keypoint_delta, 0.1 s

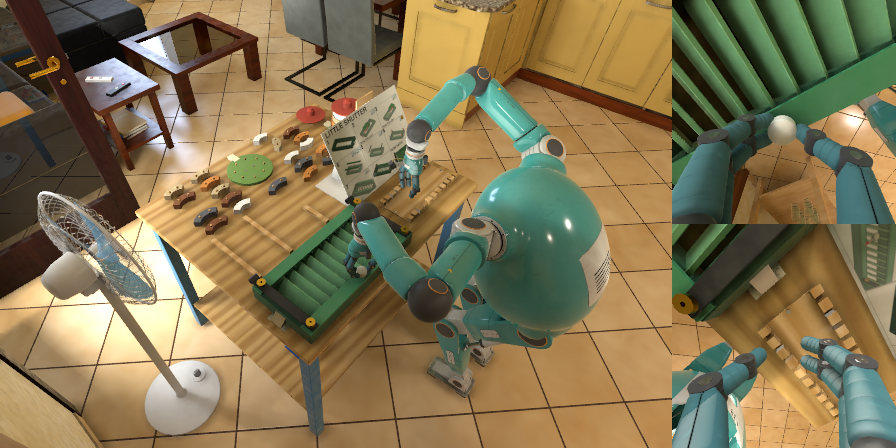R 246 996 1067, 0 100 0, -24 0 97, 37, tips 0 -28 146, 12 26 147, -12 26 147. L 77 1040 758, 0 100 -1, 96 0 29, 21, tips 0 20 145, 12 -19 146, -12 -19 146. Base. Camera 1122, 0 74 67, 100 0 0

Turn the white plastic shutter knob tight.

R500500500501500495499500504t500500500i500500500m500500499 L499500500488500496512500504t500501500i500499500m500499500 B500500500
